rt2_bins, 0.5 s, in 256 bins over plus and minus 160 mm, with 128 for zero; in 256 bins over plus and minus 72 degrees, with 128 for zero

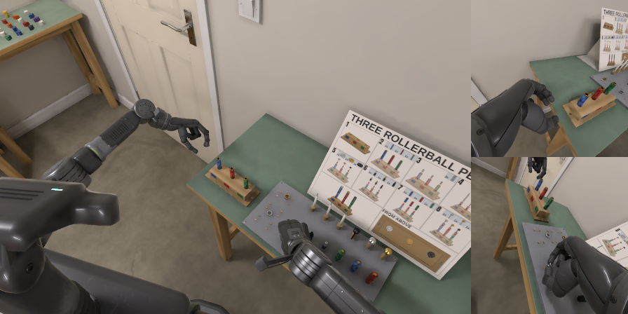R 370 -257 17, 10 5 -99, 92 38 11, 0, tips 18 35 106, 19 53 108, 6 43 71, -10 41 62, -21 40 57. L 614 88 59, -37 -56 -74, -84 55 1, 30, tips 15 -25 124, 23 -69 125, 6 -69 125, -10 -40 66, -21 -39 60. Base. Camera 17 -259 868, 57 21 -79, 29 -96 -5

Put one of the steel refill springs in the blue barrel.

0 147 152 162 126 132 128 255 128 128 128 128 128 128 128 128 128 128 128 128 128 128 128 128 128 128 128 128 128 175 128 128 128 128 128 128 128 128 128 128 128 128 128 128 128 128 128 128
